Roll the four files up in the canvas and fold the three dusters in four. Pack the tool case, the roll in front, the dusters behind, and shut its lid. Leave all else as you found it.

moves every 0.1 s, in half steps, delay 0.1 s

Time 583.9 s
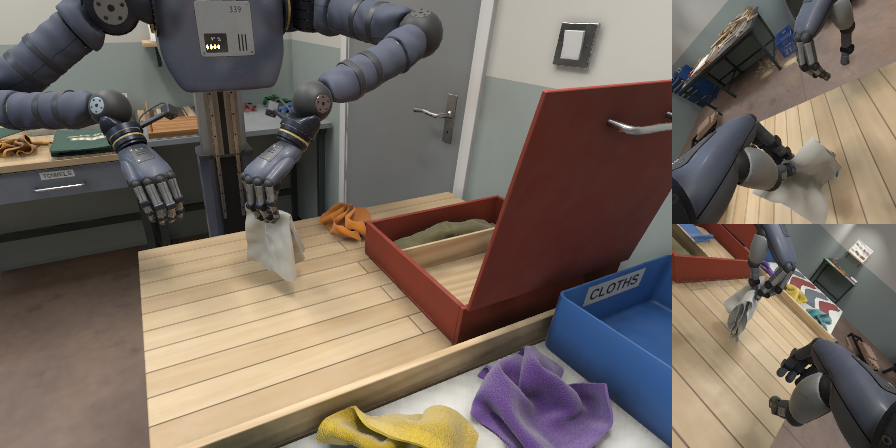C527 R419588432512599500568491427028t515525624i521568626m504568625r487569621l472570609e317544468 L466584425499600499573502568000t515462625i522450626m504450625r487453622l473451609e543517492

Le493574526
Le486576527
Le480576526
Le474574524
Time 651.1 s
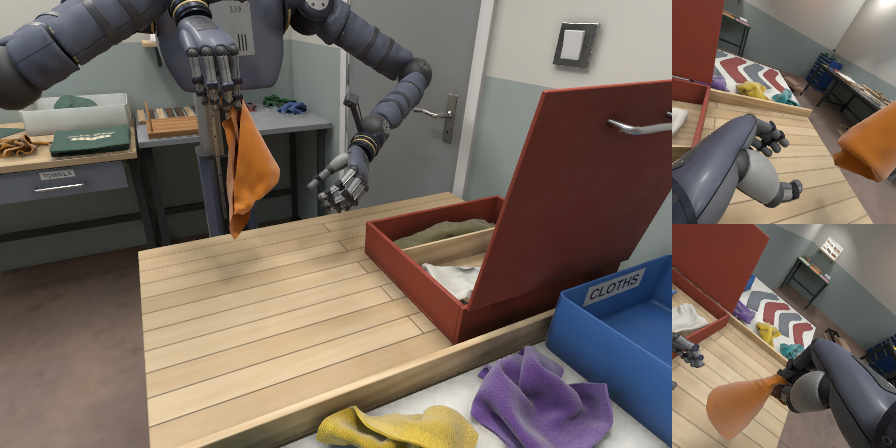C527 R456533425512599495554489417000t516542624i523552626m505548626r487547622l472549609e371524419 L491579441420547462457500590048t515485624i521421626m504422625r488421622l473420609e553539552

hold
hold
R500500500500494500500 L500500500499500502500
R499500502500488500500 L498502499
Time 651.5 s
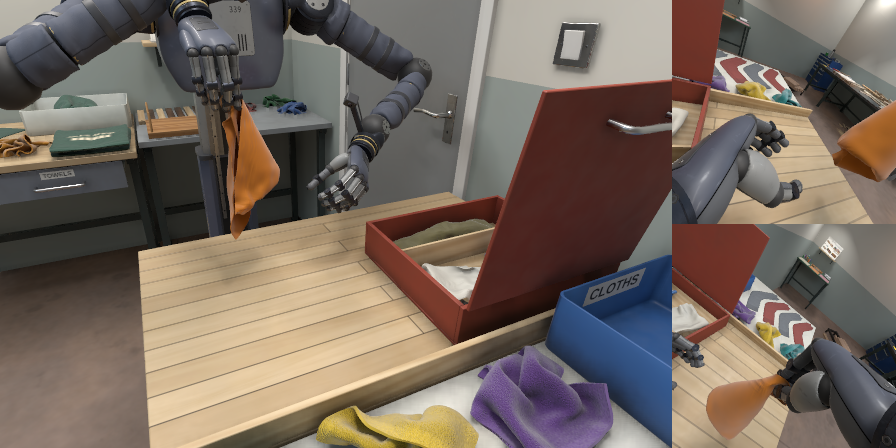C527 R456533425512599495554489417000t516542624i523552626m505548626r487547622l472549609e370524419 L491579441420547462457500590048t515485624i521421626m504422625r488421622l473420609e553539552

R497500501500482500500 L496504498498500504500
R497498501500476500500 L497504496497500505500
R498498499500472500500 L497506496497500505500
R497498501500472500500 L497506496497500505500
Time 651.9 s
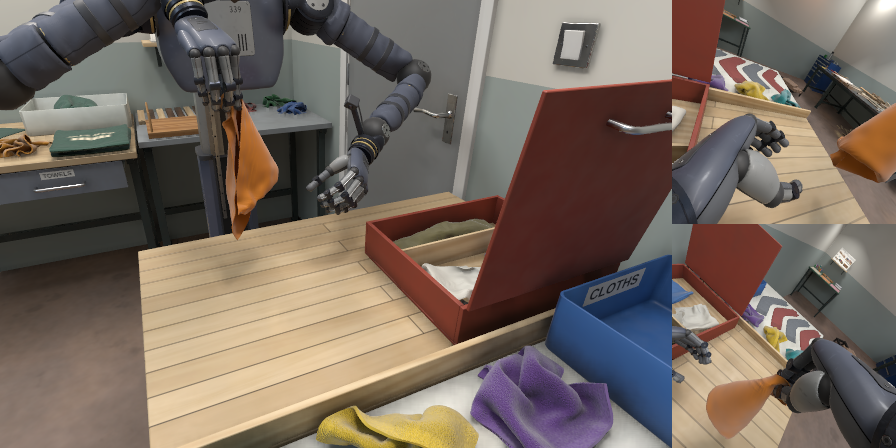C527 R456533425512599497566489426000t516542624i523552626m505548626r487547622l472549609e365524420 L491580441419544462457500590048t515485624i521421626m504422625r488421622l473420609e552541551

R499500502500472500500 L497506496497500505500
R499500502500472500500 L497504496497500505500
R499500502500472500500 L496504498497500505500
R497498501500472500500 L497506496497500505500
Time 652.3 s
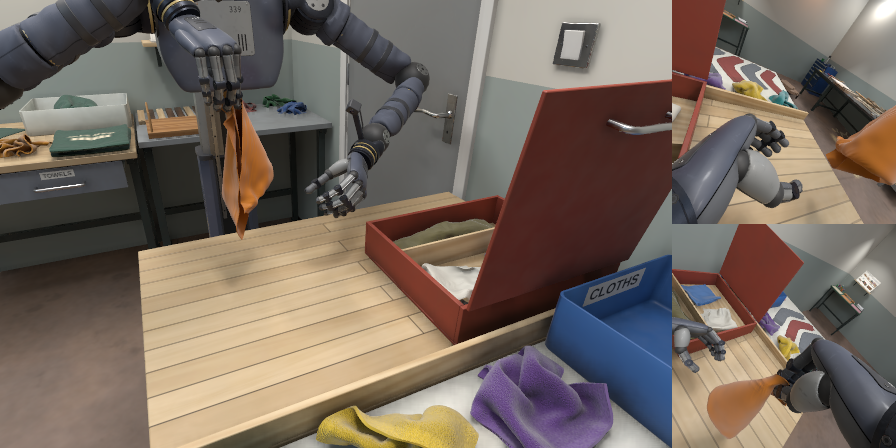C527 R456533425512599499580490442000t515542624i523551626m505548626r487547622l472549609e360524421 L490581440417540461458500591048t515485624i521421626m504422625r488421622l473420609e551543551

R498498499501472498500 L497506496497500505500
R498500499501472498500 L497506496497500505500
R497500501500472500500 L497504496497500505500
R499498502500472500500 L497504496499500506500
